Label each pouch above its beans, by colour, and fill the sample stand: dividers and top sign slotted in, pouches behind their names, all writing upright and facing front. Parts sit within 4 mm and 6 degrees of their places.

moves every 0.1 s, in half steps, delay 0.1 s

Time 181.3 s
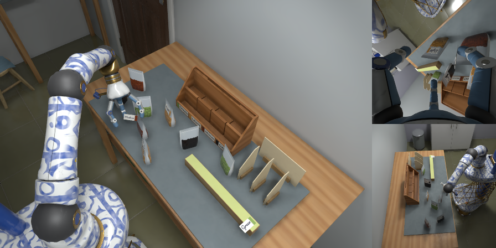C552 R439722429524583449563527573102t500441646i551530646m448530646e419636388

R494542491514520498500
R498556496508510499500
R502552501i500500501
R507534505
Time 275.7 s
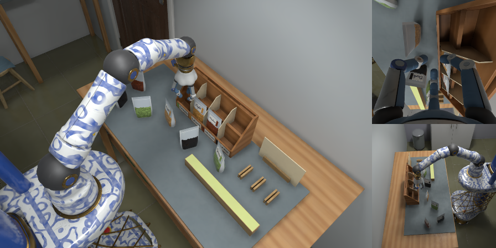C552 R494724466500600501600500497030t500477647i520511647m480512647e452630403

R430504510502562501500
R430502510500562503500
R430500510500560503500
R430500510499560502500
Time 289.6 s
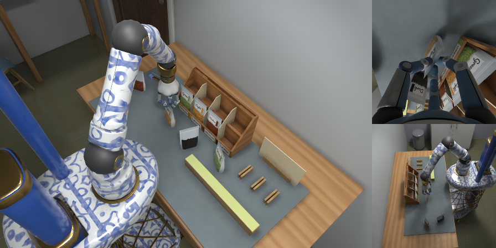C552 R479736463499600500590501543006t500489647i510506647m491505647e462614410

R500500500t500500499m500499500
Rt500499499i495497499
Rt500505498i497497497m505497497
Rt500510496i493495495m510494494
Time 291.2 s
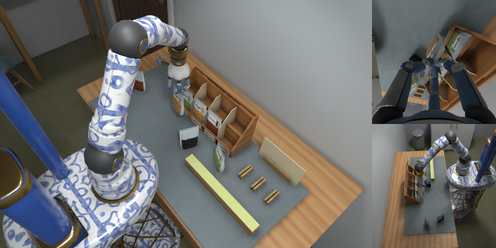C552 R495708463498600498584503554000t500491647i506504646m495504647e464608399

R594404509499486502500
R594426522500488497500
R591446530501490496500
R572468526502492497500i489491492m512489491
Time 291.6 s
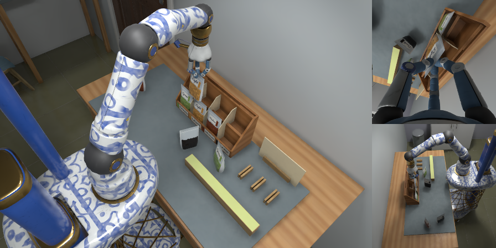C552 R514691467498600498579503561000t500491647i506504646m495504647e472612402

R548482519502496497500
R525492510
hold
hold
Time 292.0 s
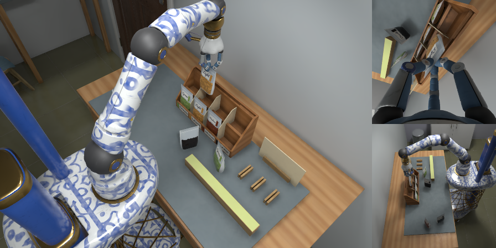C552 R521689470499600499578501563000t500491647i506504646m494504647e475616404

hold
hold
R510514510500500497500
R519532518497500493500
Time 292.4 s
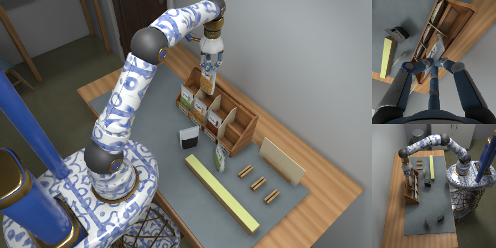C552 R521689470500600499578501563000t500491647i506504646m494504647e475615404

R516554516
R505568506
R502574501
R500570500
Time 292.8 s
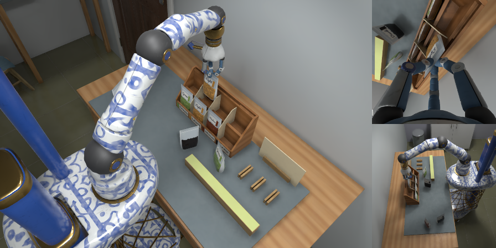C552 R524702472502600498578500563000t500491647i506504646m494504647e478620408

R500556500
R500540500
R500528500
R500520500t500512493i490491493m511489491
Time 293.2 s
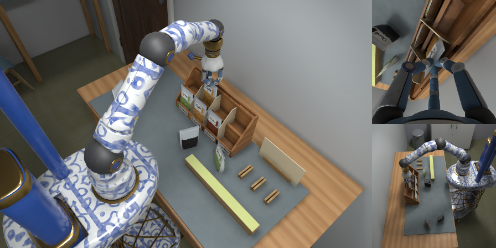C552 R524714472502600498578500563000t500491647i506504646m494504647e480624411

R500510500
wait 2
R500500500t500507497i495496497m506494496
Rt500501500i500501500m501500500
R500498500t500499500i501501500m499501500
Rt500498500i502501500m499501500
Rt500498499m498500499
Rt500497500i502501500m497501500
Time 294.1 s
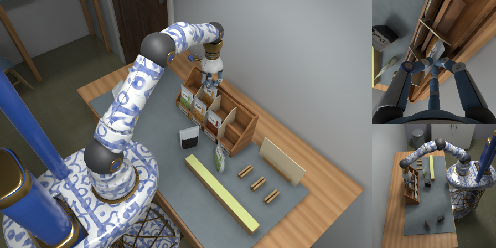C552 R524715472502600498578499563003t500489647i508506647m493505647e480624411

Rt500492500i507504500m490504500
R498496499t500488500i512506500m487507500
R498478499t500491499i510505500m489506500
R497460500500502500500
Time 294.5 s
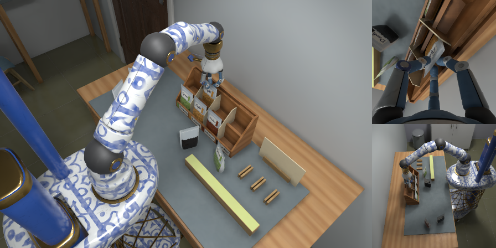C552 R524715472502600498578499563017t500482647i513508646m486508647e480624411

R491460503500508500500m497501500
R477470506502514501500
R444482510502524501500
R412492514502532501500
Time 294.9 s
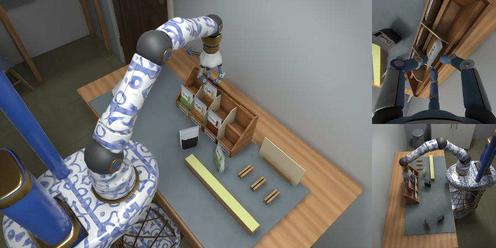C552 R520707473502600499583499556030t500477646i520511646m479512647e475619409

R390504518502534501500
R380512521502534501500
R377518522502534501500e452482503
R377522522502534501500
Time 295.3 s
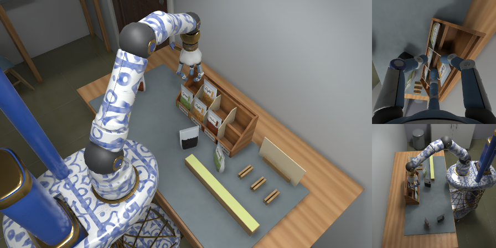C552 R496708478501600499594499533030t500477646i520511646m479512646e463614410

R380524521502534501500
R377526522500534503500
R379526523500534503500
R382526522502534501500
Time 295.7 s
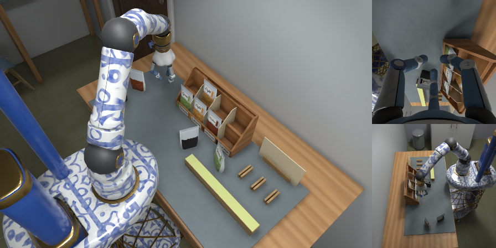C552 R472713482501600499599499511030t500477646i520511646m479512646e455613412

R382526522502532501500
R379524523500534503500
R379524523500534503500
R384526519502534501500
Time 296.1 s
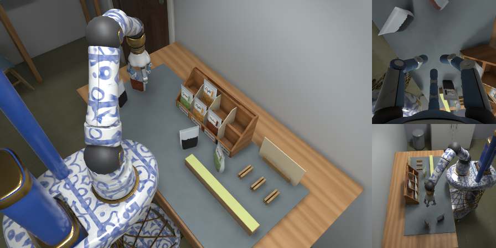C552 R443720487500600500598500482030t500477646i520511646m479512646e440616418

R394530516502532501500
R412532514502526501500
R442526510502518501500
R465518505502512501500
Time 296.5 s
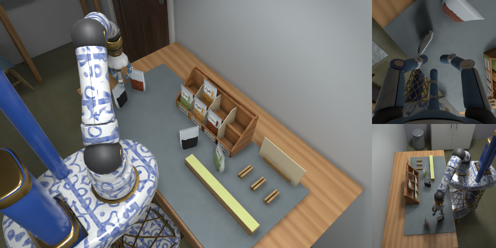C552 R421726491500600500592500462030t500477646i520511646m479512646e430621422

R484508501
hold
hold
hold
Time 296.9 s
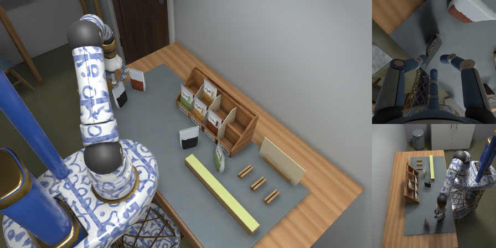C552 R418728491499600501591501458030t500477646i520511646m479512646e428621423

hold
R500516500t500504500i496498500m504498500
R500532500
R500536500i496498500m504498500
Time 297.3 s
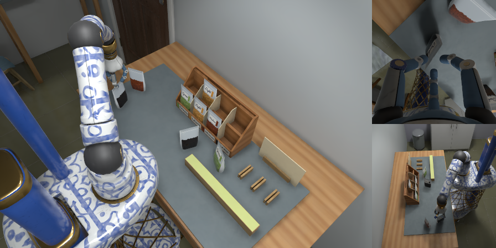C552 R418730491499600501591501458027t500479646i518511647m481511647e428622423

R500532500t500504500i496497500m504498500
R500518500t500504500i496497500m504498500
Ri496497500m504498500
Rt500504500i495498500m504498500
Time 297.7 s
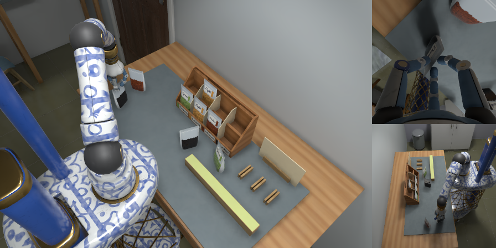C552 R418736491499600501591501458016t500484646i513507647m486508647e428625426

Rt500504501i495498500m504497500
Ri495498500m504497500
Rt500504500i495497500m505497500
Rt500506500i495497500m505498500
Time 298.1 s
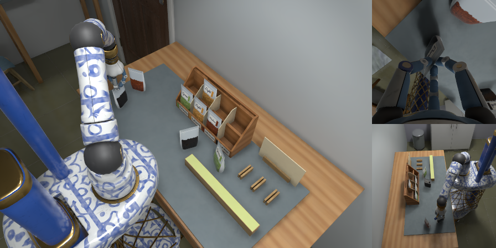C552 R418736491499600501591501458007t500487647i509505647m489506647e428625426

Rt500504500i495497500m505498500
Rt500500499i499499499m505497499
Rt500505497i494495496m506496496
Rt500509495i489492492m510493493
Rt500513494i485491490m513492490
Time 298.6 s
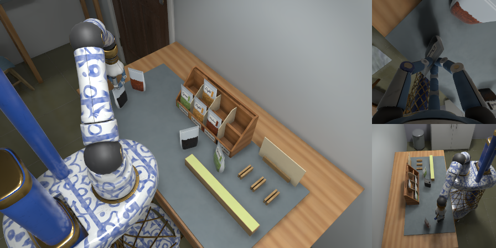C552 R418736491499600501591501458002t500489647i507504647m493504647e428625426

Rt500512494
Rm513492491
R500496500
R501482498499498502500
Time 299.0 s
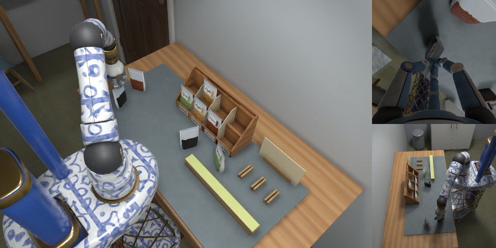C552 R418736491499600501591501458000t500490647i506504647m494504646e428625426

R509466494500494500500
R533458484500484500500
R559456471500476500500
R585458459500472500500
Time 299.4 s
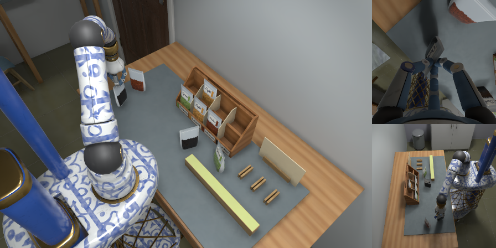C552 R423729489499600501594501466000t500490647i506504647m494504646e433619420

R600460451500472500500
R605460447498472499500
R608460446498474499500
R608462446498474499500
